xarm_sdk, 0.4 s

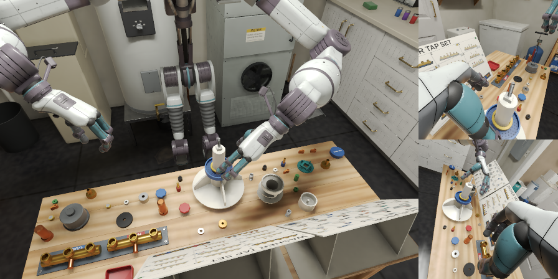R 527 -354 334, 0 1 -100, 53 85 1, 49, tips 21 23 153, 34 93 155, 9 93 155. L 587 43 219, -36 -42 -83, -77 64 1, 119, tips 21 13 152, 33 -128 154, 9 -130 155. Camera 1079 -138 835, -68 15 -72, 23 97 -2
right.set_servo_cartesian([527.4, -353.6, 334.0, 179.5, -0.3, 148.2])
right.set_gripper_position(351)
right.move_thumb(21.4, 23.3, 153.1)
right.move_index(34.0, 92.7, 154.9)
right.move_middle(8.9, 92.9, 154.7)
left.set_servo_cartesian([586.7, 43.4, 218.5, 179.6, -33.7, -129.8])
left.set_gripper_position(850)
left.move_thumb(21.3, 13.3, 152.0)
left.move_index(33.4, -128.0, 154.3)
left.move_middle(9.0, -130.2, 154.6)

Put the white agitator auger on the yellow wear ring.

right.set_servo_cartesian([527.4, -353.4, 334.0, 179.4, -0.4, 148.3])
right.set_gripper_position(354)
right.move_thumb(21.1, 22.8, 153.1)
right.move_index(34.0, 92.6, 154.9)
right.move_middle(8.9, 93.2, 154.7)
left.set_servo_cartesian([599.4, 76.2, 222.3, 179.8, -27.8, -131.0])
left.set_gripper_position(705)
left.move_thumb(21.2, 0.9, 153.5)
left.move_index(33.4, -118.1, 154.7)
left.move_middle(9.0, -118.8, 154.6)
